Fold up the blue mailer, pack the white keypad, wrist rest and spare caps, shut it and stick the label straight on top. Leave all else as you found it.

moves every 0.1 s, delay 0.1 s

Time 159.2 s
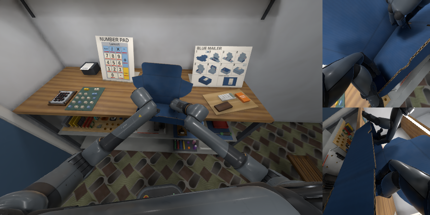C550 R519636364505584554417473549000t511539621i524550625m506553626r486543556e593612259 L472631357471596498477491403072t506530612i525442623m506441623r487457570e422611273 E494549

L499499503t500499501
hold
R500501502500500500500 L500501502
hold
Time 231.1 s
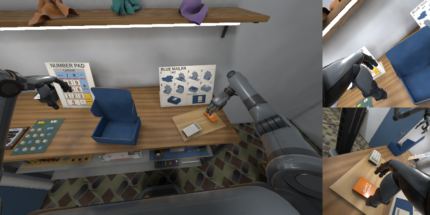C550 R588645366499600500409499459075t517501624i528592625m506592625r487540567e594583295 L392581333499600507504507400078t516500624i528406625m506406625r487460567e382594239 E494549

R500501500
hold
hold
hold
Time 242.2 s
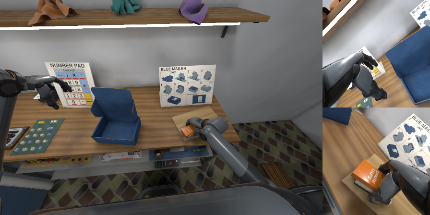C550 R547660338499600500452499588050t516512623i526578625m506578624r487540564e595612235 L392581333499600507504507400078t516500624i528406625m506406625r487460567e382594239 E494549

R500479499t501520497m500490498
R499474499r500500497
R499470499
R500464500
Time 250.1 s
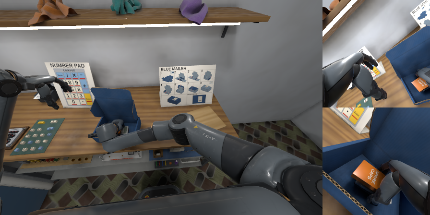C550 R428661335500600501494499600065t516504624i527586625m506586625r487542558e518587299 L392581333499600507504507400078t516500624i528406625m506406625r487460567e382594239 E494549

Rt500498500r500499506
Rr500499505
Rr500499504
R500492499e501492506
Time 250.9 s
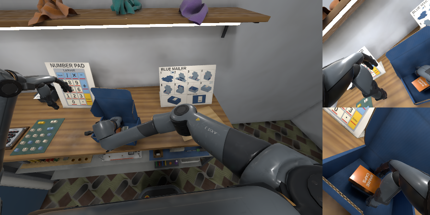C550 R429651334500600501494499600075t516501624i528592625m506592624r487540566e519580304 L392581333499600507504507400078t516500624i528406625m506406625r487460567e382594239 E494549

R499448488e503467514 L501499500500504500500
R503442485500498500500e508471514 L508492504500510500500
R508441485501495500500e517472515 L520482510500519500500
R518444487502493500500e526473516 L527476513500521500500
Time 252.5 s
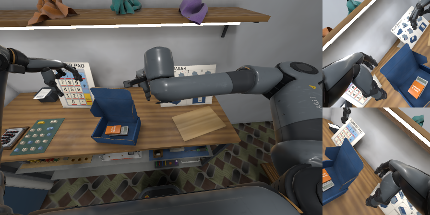C550 R481580345494599511458487590075t516501624i528592625m506592624r487540566e583546312 L404570339502600507473507404078t516500624i528406625m506406625r487460567e381587252 E494549

R536487530501496500500 L501500500500501500500
R525491520501497500500
R510496509
hold
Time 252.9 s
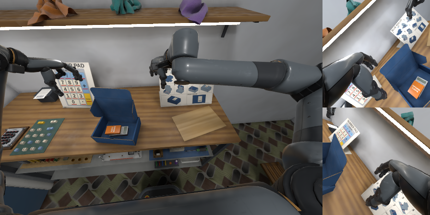C550 R494575356493599512453486587075t516501624i528592625m506592624r487540566e596542303 L404570339502600507472507404078t516500624i528406625m506406625r487460567e380587252 E494549

hold
hold
hold
hold
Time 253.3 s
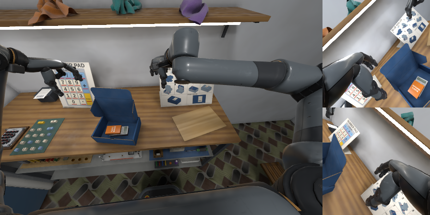C550 R494575356494599512453486587075t516501624i528592625m506592624r487540566e597542303 L404570339502600507472507404078t516500624i528406625m506406625r487460567e381587252 E494549

hold
hold
L500500499
B500500498
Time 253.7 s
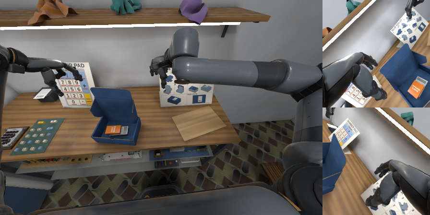C550 R494575356494599512453486587075t516501624i528592625m506592624r487540566e597542303 L404570339502600507472507404078t516500624i528406625m506406625r487460567e381587252 E494549

B499500493
B499500485
B499500476
R502500500 L502499501 B498500468
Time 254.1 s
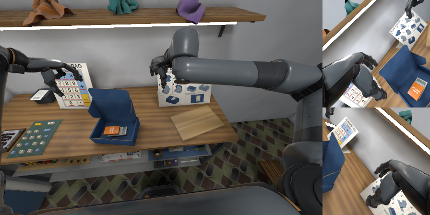C550 R494575356494599512453486587075t516501624i528592625m506592624r487540566e596542304 L404570339502600507472507404078t516500624i528406625m506406625r487460567e381587251 E494549

B497500462
R502500499 B497500456
B496500450
B496500444
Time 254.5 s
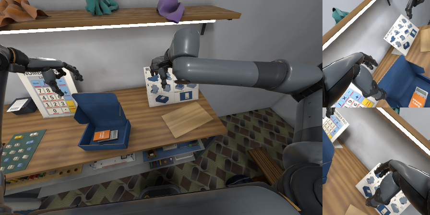C550 R495575356494599512453486587075t516501624i528592625m506592624r487540566e595542304 L404570339502600507472507404078t516500624i528406625m506406625r487460567e380587250 E494549

R501499500 B495500439
L501500500 B495500433
B495500429
R501500499 B495500425
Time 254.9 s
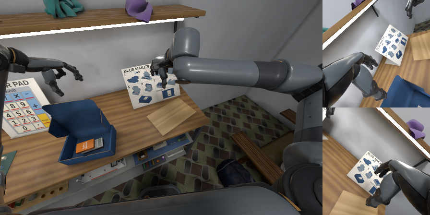C550 R495575356494599512453486587075t516501624i528592625m506592624r487540566e595542305 L405570339502600507472507404078t516500624i528406625m506406625r487460567e380587249 E494549

R501500499500501500500 L501500500 B494500422
B494500419
B494500417
B493500415
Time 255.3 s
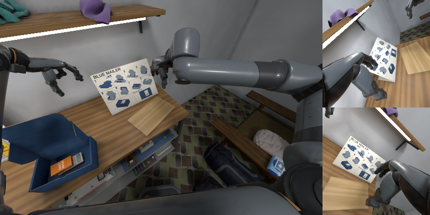C550 R495575356494599512454486588075t516501624i528592625m506592624r487540566e594542306 L405570339502600507472507404078t516500624i528406625m506406625r487460567e380587249 E494549

L501499500 B493500415
B494500414
B494500416
B494500417
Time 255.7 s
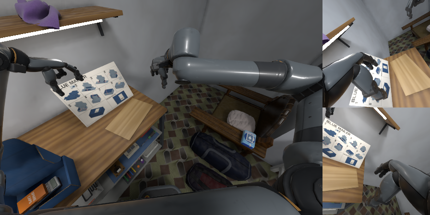C550 R495575356494599512454486588075t516501624i528592625m506592624r487540566e594542306 L405570339502600507472507404078t516500624i528406625m506406625r487460567e379587249 E494549

R500500500 B494500419
B494500422
B494500426
L499500499 B494500431
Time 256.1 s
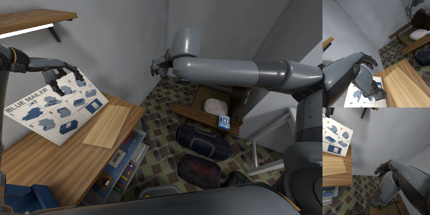C550 R495575356494599512454486588075t516501624i528592625m506592624r487540566e594542305 L405570339502600506472507404078t516500624i528406625m506406625r487460567e380587249 E494549

B495500435
B496500440
R499500500 B496500446
R499500500 B496500453
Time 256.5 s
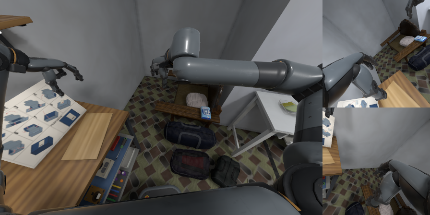C550 R495575356494599512454486588075t516501624i528592625m506592624r487540566e595542305 L405570339502600507472507404078t516500624i528406625m506406625r487460567e380587250 E494549

L499500499 B497500459
B497500466
B497500473
R499500500 L499500499 B498500481
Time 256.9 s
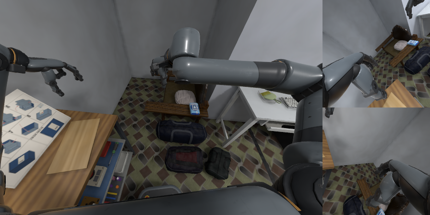C550 R495575356494599512454486588075t516501624i528592625m506592624r487540566e596542304 L404570339502600507472507404078t516500624i528406625m506406625r487460567e380587251 E494549

R498500500 B499500489
R498500500500499500500 B499500496
B495500500
L499500499 B487500501
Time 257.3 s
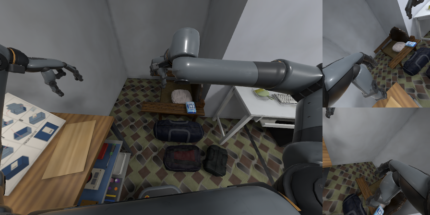C550 R494575356493599512453486587075t516501624i528592625m506592624r487540566e597542303 L404570339502600507472507404078t516500624i528406625m506406625r487460567e380587252 E494549

B477500502
B468500501
B459500500
B451500501
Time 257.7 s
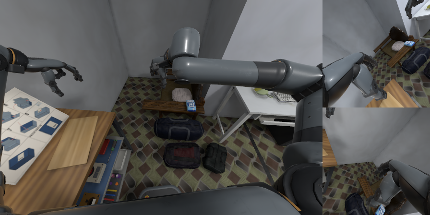C550 R494575356494599512453486587075t516501624i528592625m506592624r487540566e597542304 L404570339502600506472507404078t516500624i528406625m506406625r487460567e381587253 E494549

B445500502
B440500503
B436500504
B433500505
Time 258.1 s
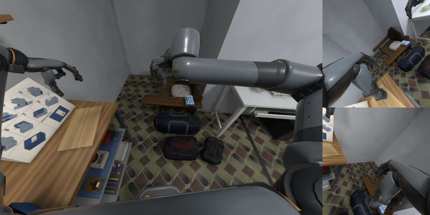C550 R494575356493599512453486587075t516501624i528592625m506592624r487540566e596542306 L404570339502600506472507404078t516500624i528406625m506406625r487460567e380587255 E494549

B432500505
B432500505
B433500505
B436500504
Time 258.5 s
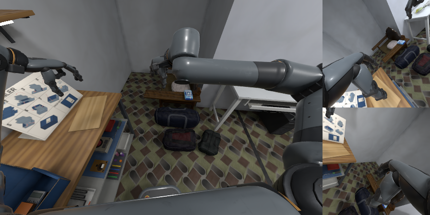C550 R494575356493599512453486587075t516501624i528592625m506592624r487540566e597542306 L404570339502600507472507404078t516500624i528406625m506406625r487460567e380587256 E494549

B441500504
B446500504
B453500504
B460500503
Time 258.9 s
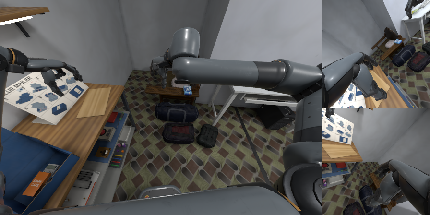C550 R494575356493599512453486587075t516501624i528592625m506592624r487540566e597542306 L404570339502600507472507404078t516500624i528406625m506406625r487460567e380587255 E494549

B469500502
B478500501
B487500501
B495500502
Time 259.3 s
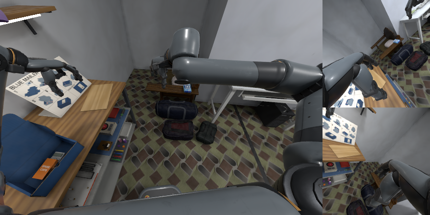C550 R494575356493599513453486587075t516501624i528592625m506592624r487540566e597542304 L404570339502600507472507404078t516500624i528406625m506406625r487460567e380587254 E494549

B500500508
B501500518
B500500531
R498499498 L498499498 B499500542
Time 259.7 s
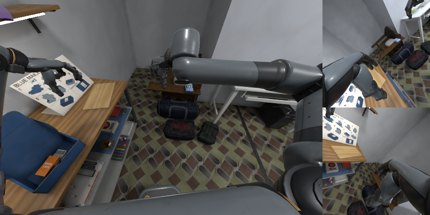C550 R494575356493599512453486587075t516501624i528592625m506592624r487540566e597542301 L404570339502600506472507404078t516500624i528406625m506406625r487460567e380587253 E494549

L497499496 B499500550
R497499498 B499500557
L499501500500499500500 B498500563
B498500570
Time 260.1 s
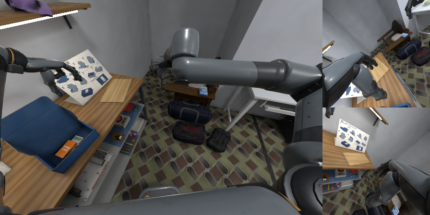C550 R494575356493599512453486587075t516501624i528592625m506592624r487540566e599542301 L404570338502600507472507404078t516500624i528406625m506406625r487460567e381587255 E494549

B498500574
B499500578
L499499498 B498500580
B498500581
